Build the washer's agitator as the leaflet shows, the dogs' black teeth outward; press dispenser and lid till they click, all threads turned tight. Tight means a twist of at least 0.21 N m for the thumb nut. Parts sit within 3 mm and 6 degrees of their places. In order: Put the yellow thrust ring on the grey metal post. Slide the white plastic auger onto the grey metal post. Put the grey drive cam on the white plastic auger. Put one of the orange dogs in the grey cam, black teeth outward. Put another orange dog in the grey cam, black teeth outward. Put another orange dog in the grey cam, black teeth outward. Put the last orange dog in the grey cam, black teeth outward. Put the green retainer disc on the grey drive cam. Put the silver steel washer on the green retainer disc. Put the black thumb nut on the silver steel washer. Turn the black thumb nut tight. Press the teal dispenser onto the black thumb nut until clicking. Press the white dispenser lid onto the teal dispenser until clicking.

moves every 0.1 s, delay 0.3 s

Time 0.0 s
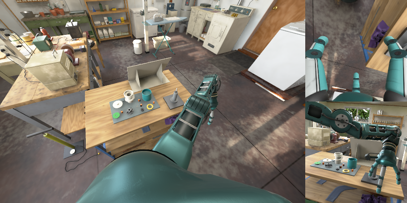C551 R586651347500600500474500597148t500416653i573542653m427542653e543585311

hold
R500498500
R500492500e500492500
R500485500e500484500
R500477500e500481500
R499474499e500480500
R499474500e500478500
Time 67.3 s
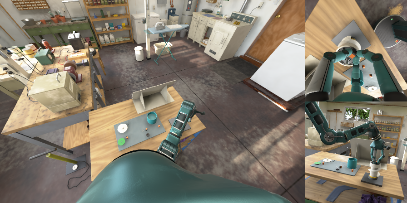C551 R562675348500600500427500431008t500479654i509505653m495503651e517636282

Rt500501498i499500500m503498498
Rt500496499i503502500m497502500
hold
Rt500496499m497502500
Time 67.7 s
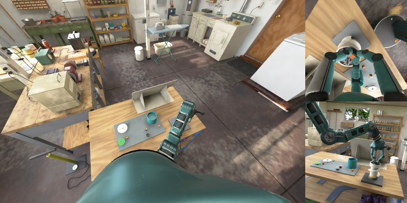C551 R562675349500600500427500431008t500481654i509505652m494503651e517636282

Rt500496499m497502500
Rt500493500m497502500
Rt500496501m496502500
Rm495503501
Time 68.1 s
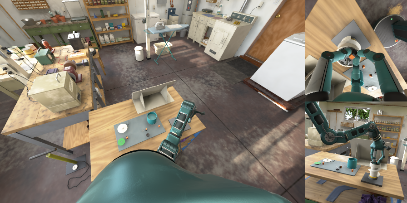C551 R562675348500600500427500431014t500477653i512507652m492504651e517636282

Rt500500501m495503502
Rm497502502
Rm499500501
Rm501499501
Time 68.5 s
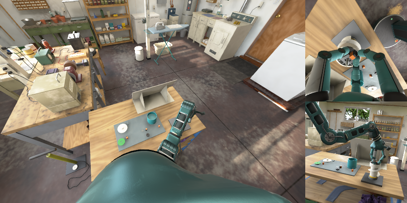C551 R562675348500600500427500431020t500471653i512507652m490506650e517636282

Rm503498500
Rm503498500
Rm502499500
R500498500m500500501
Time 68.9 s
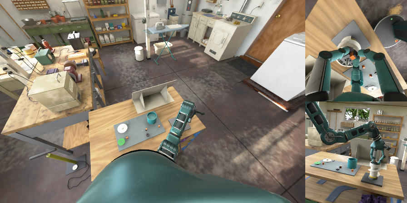C551 R562675348500600500427500431021t500471654i512507652m489506651e517636282

R500489500m498501501
R500481500t500501500
R500481500t500502499m497501500
R500486500t500503499m498501501
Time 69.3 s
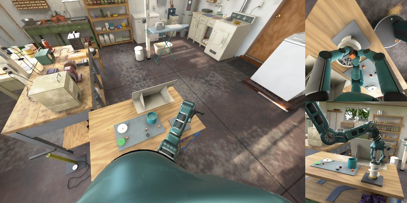C551 R562675348500600500427500431019t500471654i512507652m492505651e517636282

R500493500
Rm499501501
hold
hold
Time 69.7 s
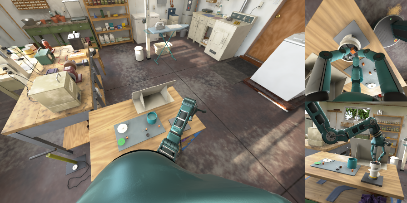C551 R562669348500600500427500431019t500473653i512507652m489506652e518635283

hold
Rt500506500i505503500m494503500
hold
R500501500
R503506499500503500500
R504512499500505500500
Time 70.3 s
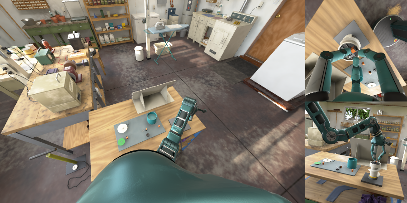C551 R562668348500600500427500431020t500477653i514508652m486508653e518635283

R503513499
R501511500
R500506500
hold
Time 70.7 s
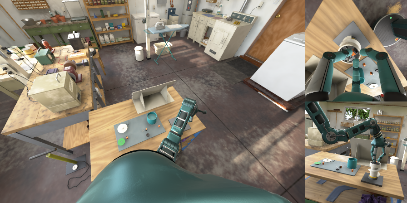C551 R563671348500600500424500434023t500480653i517510653m483510653e518635283

R500500500
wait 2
Rt500504500i497498500m503498500
Rt500506500i496497500m505497500
Rt500506500
Rt500506500i495497500m505497500
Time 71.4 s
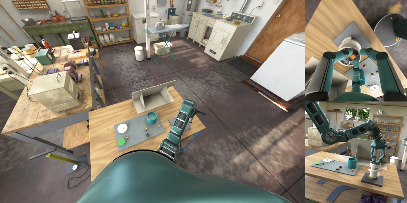C551 R563673348500600500424500435023t500480653i517510653m483510653e518636282

Rt500501500i495497500m501500500
Ri495497500
Ri495497500
Ri495497500
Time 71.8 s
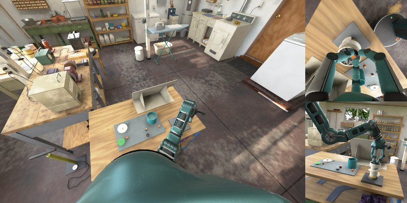C551 R563673348500600500424500435014t500486653i513507653m486508653e518636282

Rt500503499i498499499m503498499
Rt500506497i495497496m507496496
Rt500509496i492495494m511493494
Rt500509496i491495494
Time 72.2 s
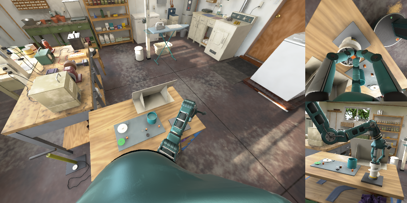C551 R563673348500600500424500435011t500485653i508505653m486508653e518636282

Rt500507497i494496496m508495496
Rm508495496
Rm508495496
Rm508495496
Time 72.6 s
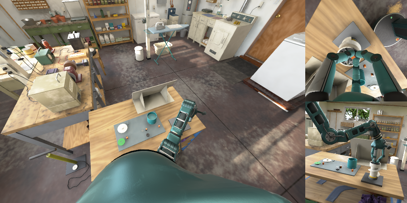C551 R563673348500600500424500435007t500487653i507504652m487507652e518636282

hold
R500499500500500499500
R499493499501499497500
R497489499503498494500
R494490497506497490500
R492494495508496488500
R493497496506497490500
